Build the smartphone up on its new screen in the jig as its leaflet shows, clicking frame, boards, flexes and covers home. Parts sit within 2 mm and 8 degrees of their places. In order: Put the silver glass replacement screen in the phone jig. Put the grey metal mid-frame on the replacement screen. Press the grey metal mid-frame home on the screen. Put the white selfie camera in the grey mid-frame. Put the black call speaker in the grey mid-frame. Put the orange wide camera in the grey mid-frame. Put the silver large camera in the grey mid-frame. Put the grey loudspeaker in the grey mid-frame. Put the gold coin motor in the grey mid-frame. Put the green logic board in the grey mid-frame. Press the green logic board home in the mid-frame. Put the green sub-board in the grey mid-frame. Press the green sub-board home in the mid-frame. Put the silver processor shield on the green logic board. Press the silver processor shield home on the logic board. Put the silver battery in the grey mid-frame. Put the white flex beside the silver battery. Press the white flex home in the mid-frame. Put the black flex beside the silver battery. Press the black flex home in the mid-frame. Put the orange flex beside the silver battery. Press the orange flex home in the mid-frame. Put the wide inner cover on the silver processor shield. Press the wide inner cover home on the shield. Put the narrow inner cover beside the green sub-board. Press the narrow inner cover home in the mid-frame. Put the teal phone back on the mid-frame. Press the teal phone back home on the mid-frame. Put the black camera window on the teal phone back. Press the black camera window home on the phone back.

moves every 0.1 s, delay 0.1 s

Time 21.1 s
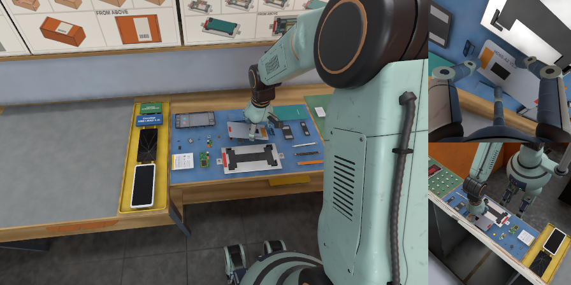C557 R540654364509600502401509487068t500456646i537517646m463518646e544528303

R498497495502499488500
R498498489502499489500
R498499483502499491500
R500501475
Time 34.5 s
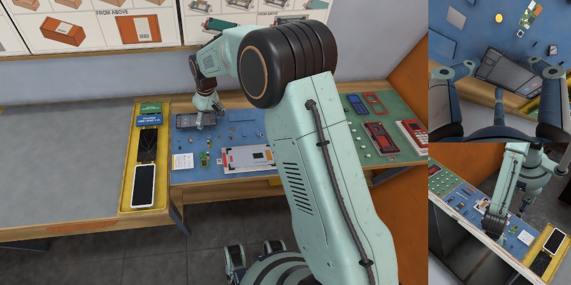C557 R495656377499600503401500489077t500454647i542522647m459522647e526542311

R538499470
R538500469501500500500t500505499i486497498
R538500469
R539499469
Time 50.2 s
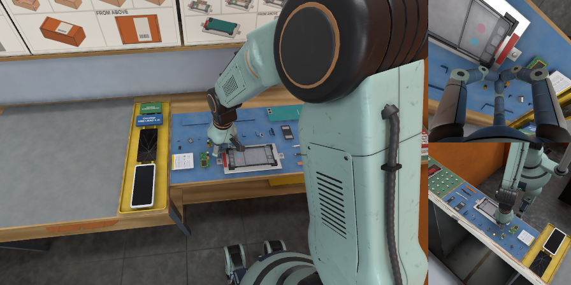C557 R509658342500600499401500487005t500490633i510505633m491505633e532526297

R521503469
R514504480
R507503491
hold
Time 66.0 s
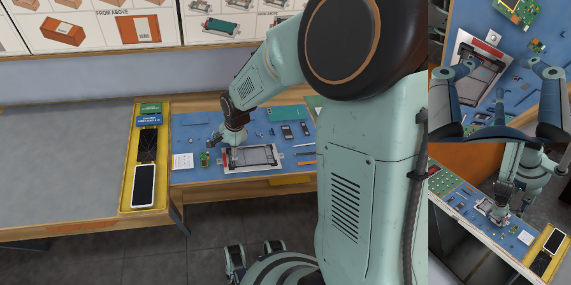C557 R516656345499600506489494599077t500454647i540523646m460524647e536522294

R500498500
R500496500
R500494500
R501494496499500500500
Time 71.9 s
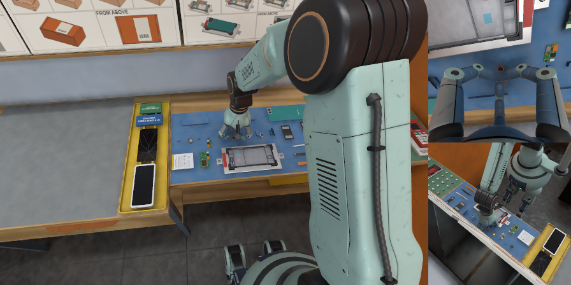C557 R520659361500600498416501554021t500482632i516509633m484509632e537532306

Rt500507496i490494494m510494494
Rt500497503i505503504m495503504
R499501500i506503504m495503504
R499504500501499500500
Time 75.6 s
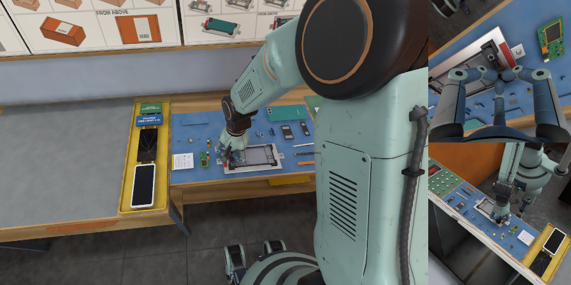C557 R517659339500600499440501580009t500488632i511506632m489506632e536523296

R499500500
hold
R500500500
R500502500
R500503499
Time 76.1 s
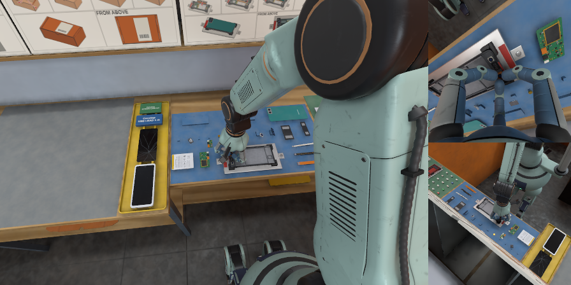C557 R517659339500600499441501581009t500488632i511506632m489506632e536523296

R500503499
R500503500
hold
hold
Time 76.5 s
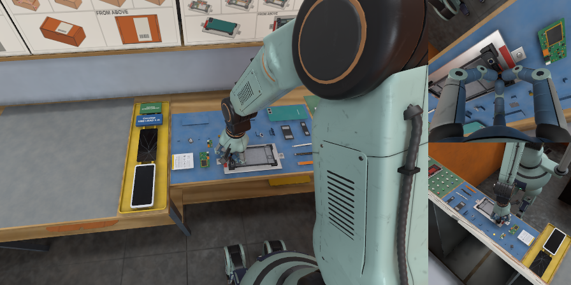C557 R517660338500600499441501581009t500488632i511506632m489506632e536524296

R500500500t500502499i498499499m503499498
Rt500501500i499500500m501500500
Rt500499500i501501500m499501500
Rt500497500i502501500m498501500
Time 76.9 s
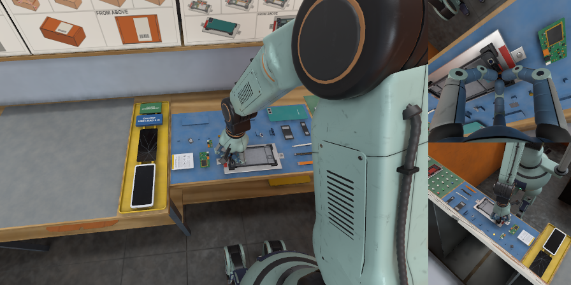C557 R517660338500600499441501581009t500488633i511506632m489506632e536524296

hold
hold
hold
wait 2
R500498500
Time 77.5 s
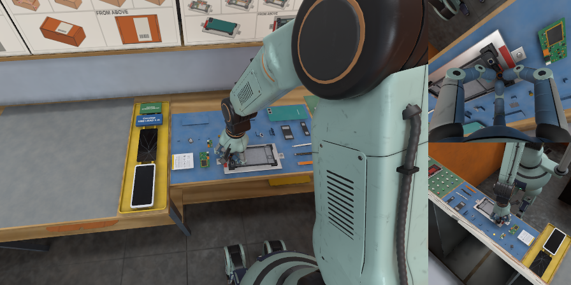C557 R517660338500600499441501581014t500485633i513507632m487507632e536524296

R500495500
R500491500
R500489500
R500491500
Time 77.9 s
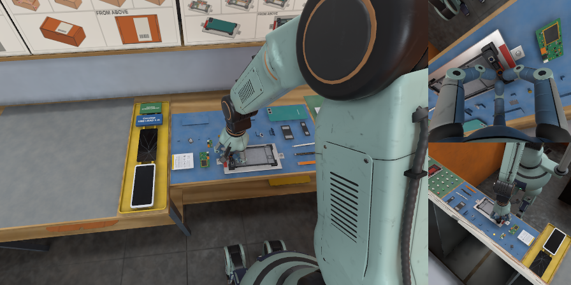C557 R517658338500600499441501581014t500485633i513507632m487507632e536523295

R500494500m500501500
hold
hold
R500500500
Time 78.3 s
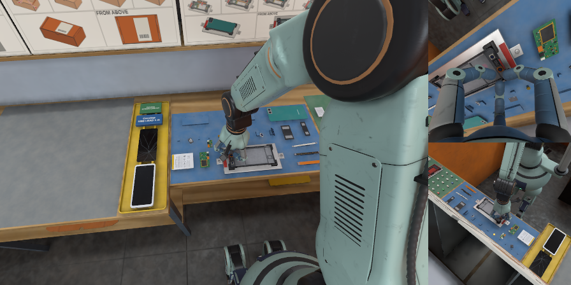C557 R517655338500600499441501581014t500485633i513507632m487508633e537521293

hold
R501500501t500497500i503502500m497501500
R505500504499498500500
R511500509497495500500
R520500517496493501500
R528500525495492501500
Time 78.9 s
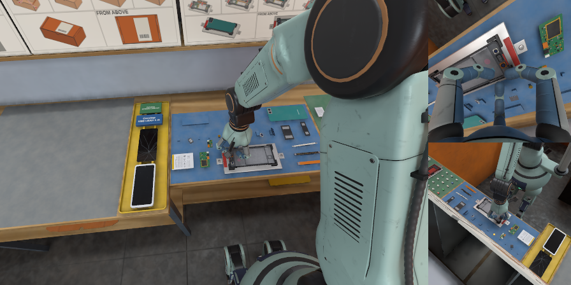C557 R520655341500600496437503578020t500482633i516509632m484509633e538522295

R533500528495491501500
R535500530495491501500
R535500530495491501500
R534501529495491501500
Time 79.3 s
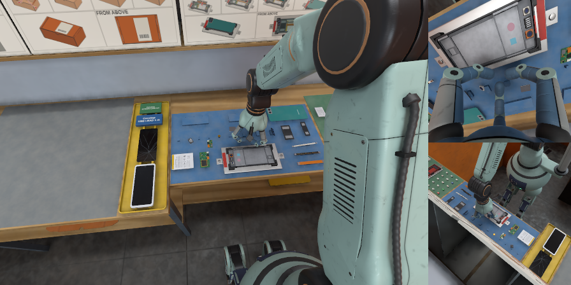C557 R534655353499599488427507568021t500482633i516509632m484509633e544527302

R531503526496491501500
R526505522496492501500
R517508515497494501500
R508510507498496500500
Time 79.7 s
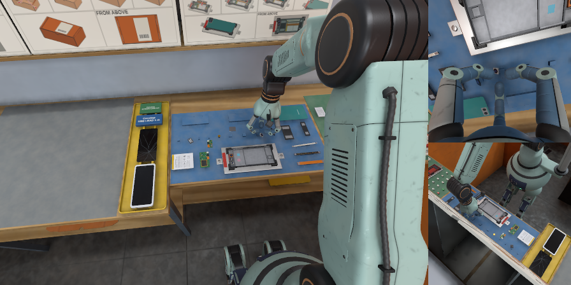C557 R546657364498598481419510558021t500482633i516509632m484509633e550535310

R502507502
hold
hold
R500500500
R500501500
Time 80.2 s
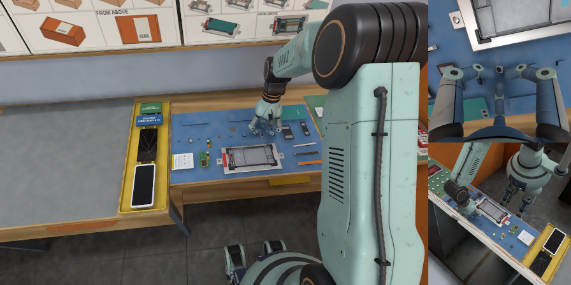C557 R548659365499598479418511556021t500482633i516509632m484509633e550538313

R500506498501498500500
R500511496501497501500
R500512496500498501500
R500509498500499500500
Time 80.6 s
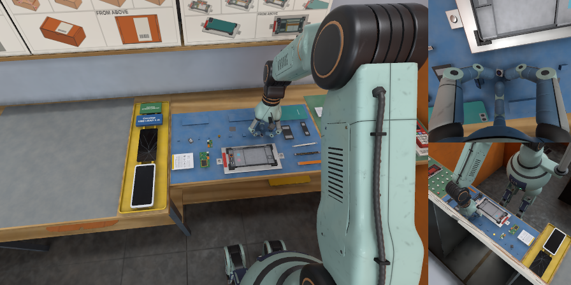C557 R548662364498598480416510554021t500482633i516509632m484509633e550539314

R500507498
R500505498
R501503497
R501501495
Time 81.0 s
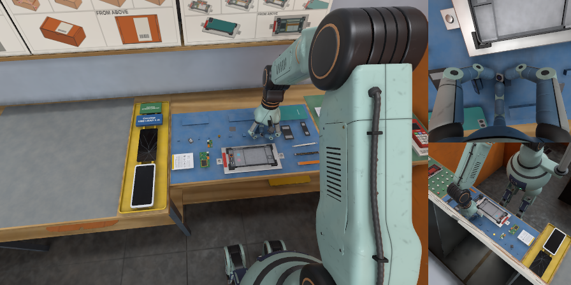C557 R548665363499598480416510553021t500482633i516509632m484509633e550540315

R501500494
R501500494
R501499497
R500498501
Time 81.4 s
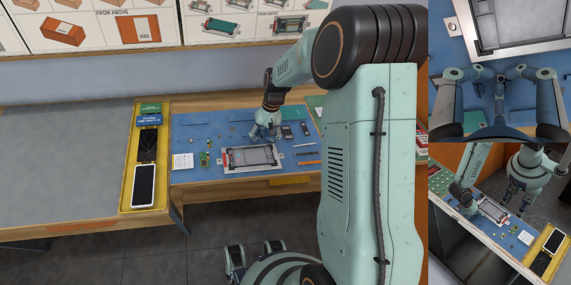C557 R548665360499598480416510553021t500482633i516509632m484509633e551539314

R500494502504500500500
R500490501508500499500
R500487499512500499500
R500488498513500499500
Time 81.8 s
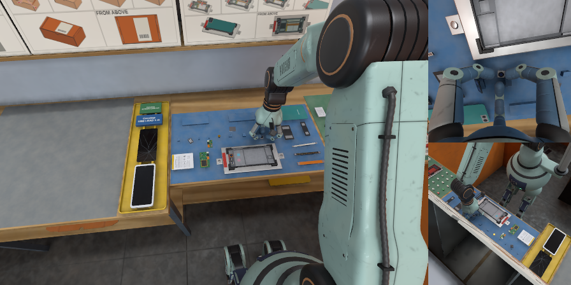C557 R548662361500599488416506554021t500482633i516509632m484509633e550536311

R500492499509500500500
hold
hold
hold
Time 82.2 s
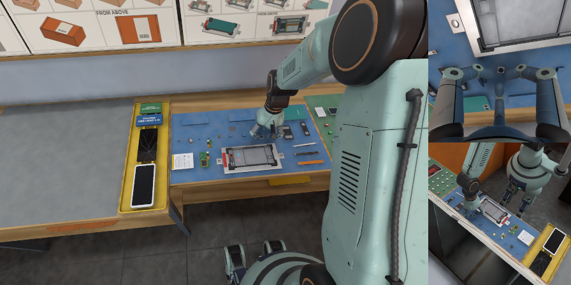C557 R548659361500600499416500554021t500482633i516509632m484509633e550530306

R499504500500502500500
R498508500500503500500
R498510501500504499500
R499510501500504499500
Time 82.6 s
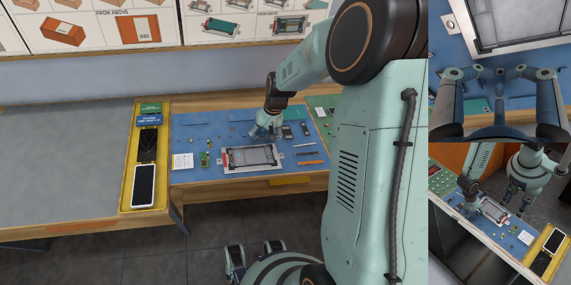C557 R548662361500600499418500557021t500482633i516509632m484509633e550531307

R499509500500502500500
R500506500
R500504500
R500503500
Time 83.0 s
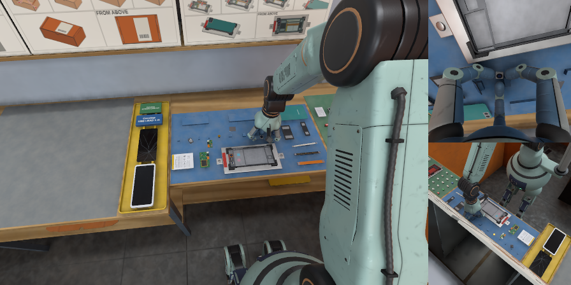C557 R547665361500600499419501559021t500482633i516509632m484509633e550533309

hold
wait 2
Rt500506500i496498500m504498500
hold
Rm504498500
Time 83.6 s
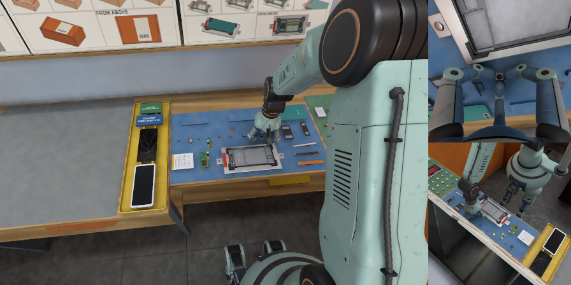C557 R547666361500600499419501559019t500483633i515509632m485509633e550533309

Rt500504500i496498500m504497500
Rt500499500i496498500m501500500
Rt500501499i498499499m503498498
Rt500502497i497498496m504498496
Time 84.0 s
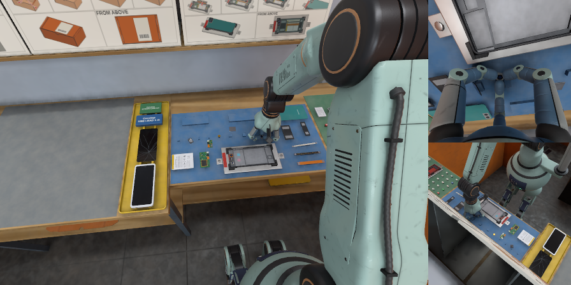C557 R547665361500600499419501559012t500487633i512507633m487507634e550533309

Rt500502498i498499497m504498497
Ri498499498m503498498
hold
hold
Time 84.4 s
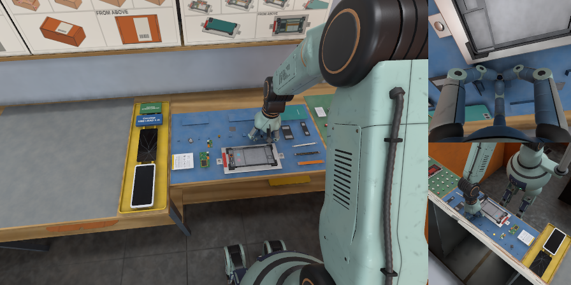C557 R547665361500600499419501559012t500487632i512507632m488507633e550533309

R500496499
R498490498
R490485494500498500500
R481483489500495500500
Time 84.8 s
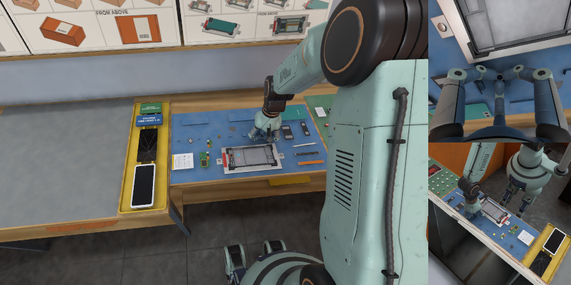C557 R547664361500600499419501559012t500487632i512507632m488507633e550532308

R472487483500494500500
R465492479500494500500
R462497478500494500500
R462499477500494501500
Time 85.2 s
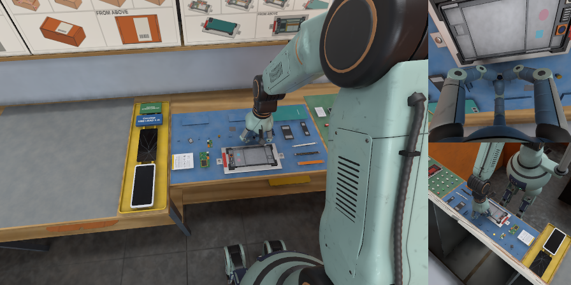C557 R536658354500600499415501552012t500487632i512507632m488507633e545526301

R463501477499494501500
R466502479499494500500
R475503485500495500500
R484503490500496501500
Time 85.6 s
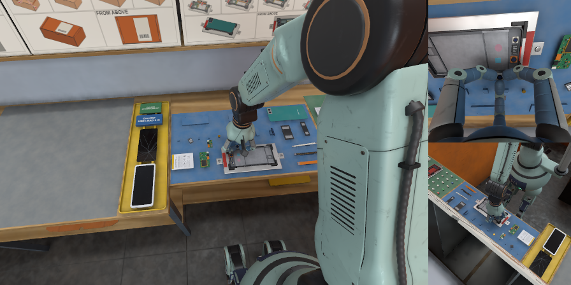C557 R520658344501600499410501544012t500487632i512507632m488507633e538524298

R493502495
hold
hold
R500502500
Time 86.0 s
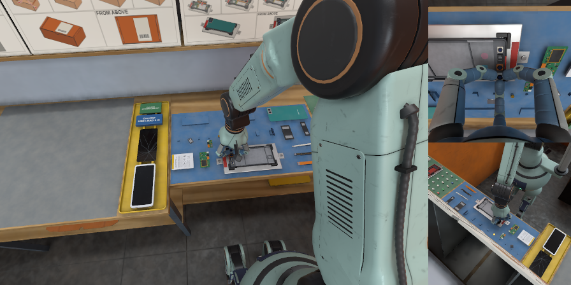C557 R516659342500600499409500541011t500487632i512507632m488507633e536524297

R500504500
R500504500m502497498
hold
R500501500
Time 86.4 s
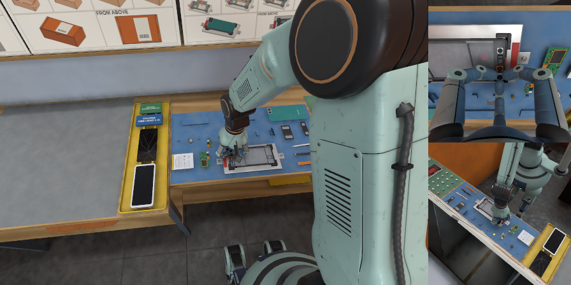C557 R516660342500600499409500541012t500487632i512507632m488507633e536525298

hold
hold
Rt500502499m502498499
Rt500501500i499500500m501499500
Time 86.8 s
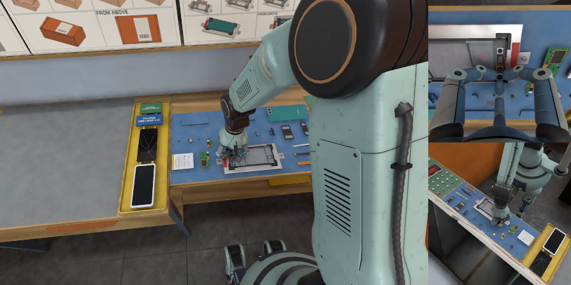C557 R516660342500600499409500541012t500486632i512507632m488507632e536525298

Rt500499500i501501500m499501500
Rt500498500i502501500m498501500
hold
Ri501500500
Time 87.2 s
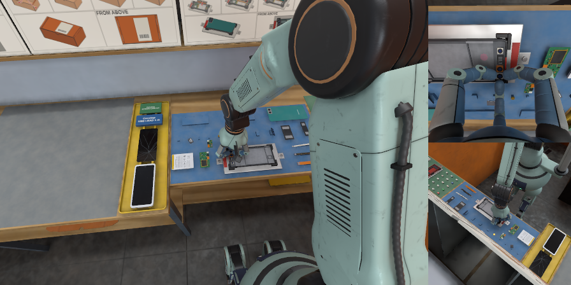C557 R516660342500600499409500541014t500485633i514508632m487507632e535525298

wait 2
Rm498501501
R500498500
R500495500
R500491500t500499500
R500489500i500501500
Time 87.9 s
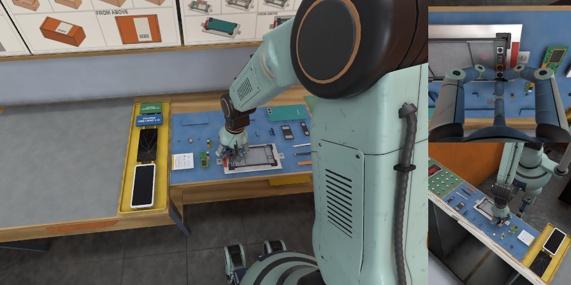C557 R516659342500600499409500541016t500484633i514507632m485508633e536524297

R500491500m501500500
R500494500
hold
hold
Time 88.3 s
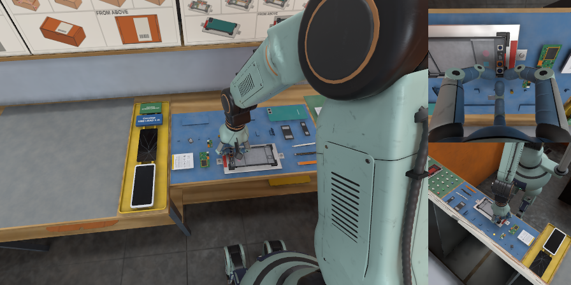C557 R516655342500600499409500541017t500484633i514508632m486508633e537522295

hold
R493500502t500496500i504502500m496502500
R485500505
R473500509500499500500
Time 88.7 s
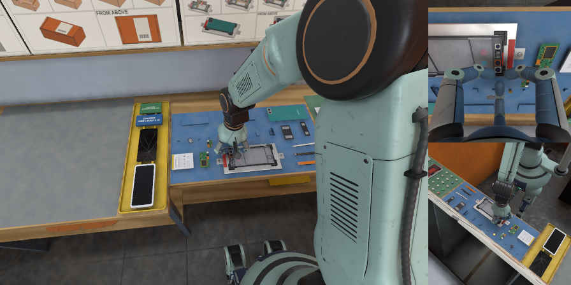C557 R514655342500600499409500541020t500482633i516509632m485509633e536522295

R463500513
R457500515500499500500
R455500515500499500500
R454500515
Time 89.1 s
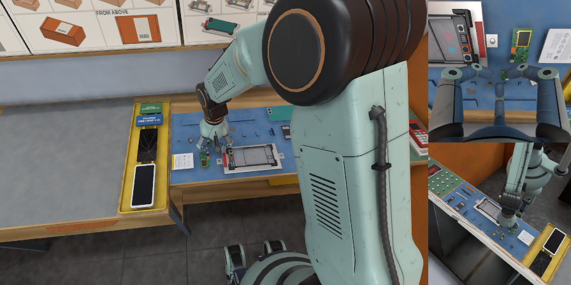C557 R498655348501600499408501540025t500480633i518510632m482510633e529527298

R455500515500499501500
R460502514
R466503512500499500500
R478506508500499500500
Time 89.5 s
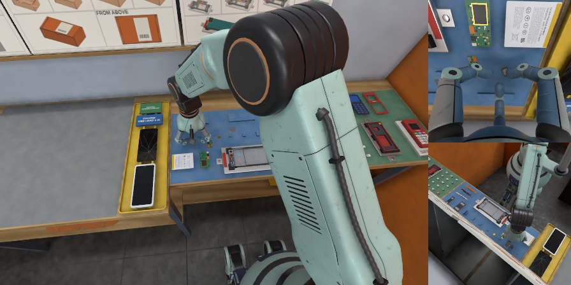C557 R482656353500600498408501539025t500480633i518510632m482510633e520534302

R490508503
R497506501
hold
hold
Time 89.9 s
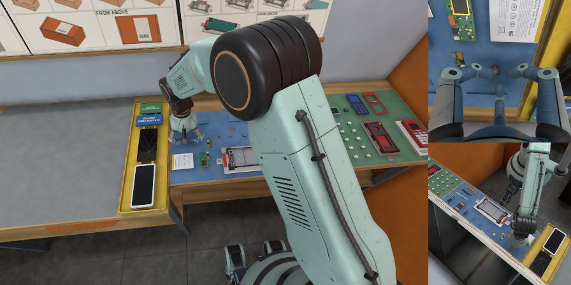C557 R475658355501600498407501538025t500480633i518510632m482510633e516539304

hold
R500506500
R500512500501499501500
R500512500
R500509500500500500500
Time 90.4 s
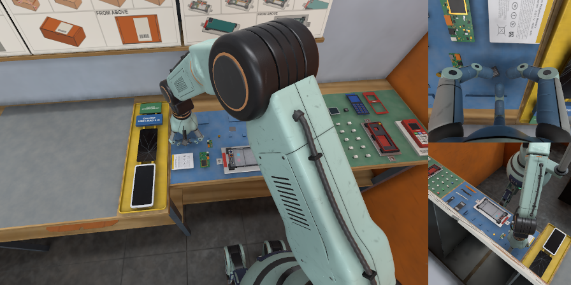C557 R475661355500600499407500537025t500480633i518510632m482510633e515540304

R500507500
R500506500
R502503498
R504501495
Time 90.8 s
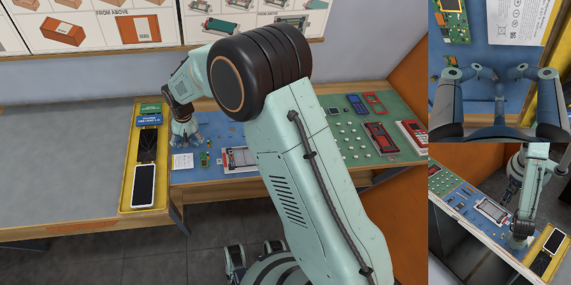C557 R475664355500600499407500537025t500480633i518510632m482510633e515542305

R505500493
R505500494
R502499498
R500498502
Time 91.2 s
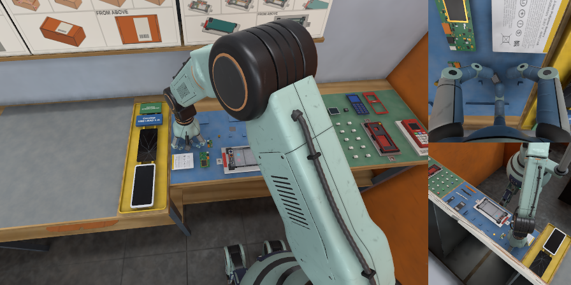C557 R477665353500600499407500537025t500480633i518510632m482510633e515540305

R500494503
R503490504
R505489505
R506492506
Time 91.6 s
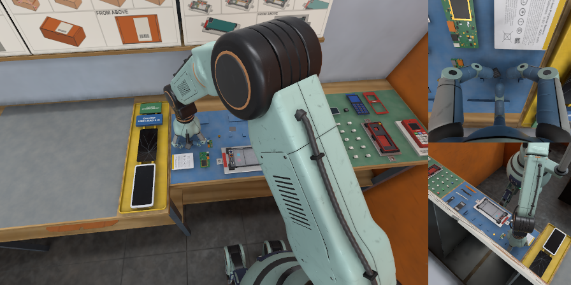C557 R478662354500600499407500537025t500480633i518510632m482510633e516539304

R504495504
hold
R500500500
hold
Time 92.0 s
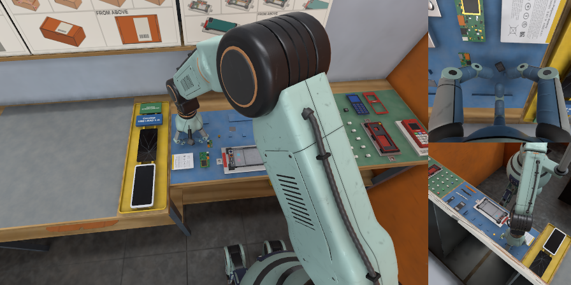C557 R479660356500600499407500537025t500480633i518510632m482510633e518538304

R500501500
R500504499500501500500
R501508499500502500500
R501510499500503500500
R501510499500504500500
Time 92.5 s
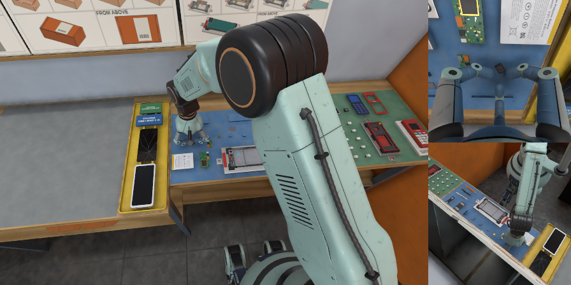C557 R480661356500600499408500539025t500480633i518510632m482510633e517539305

R501508499
R501506500
R500504500
R500503500
